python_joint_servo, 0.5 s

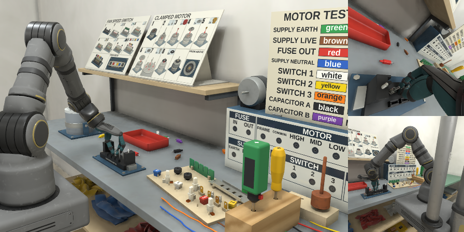R joints -42 29 5 110 -54 56 129, 418 208 41, 4 -2 -100, 71 -71 4, 3, tips 13 32 104, 20 45 105, 5 49 105. Torso joints 502. Base. Camera -135 -810 442, 61 76 -23, 78 -63 0
arm.servo_j([-0.728, 0.500, 0.086, 1.926, -0.937, 0.973, 2.245])
arm.gripper.move(0.003)
arm.move_thumb(0.013, 0.032, 0.104)
arm.move_index(0.020, 0.045, 0.105)
arm.move_middle(0.005, 0.049, 0.105)
torso.move(0.502)
base.move(0.000, 0.000, 0.000)

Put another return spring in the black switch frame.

arm.gripper.move(0.006)
arm.move_thumb(0.013, 0.031, 0.104)
arm.move_index(0.020, 0.047, 0.105)
arm.move_middle(0.005, 0.051, 0.105)
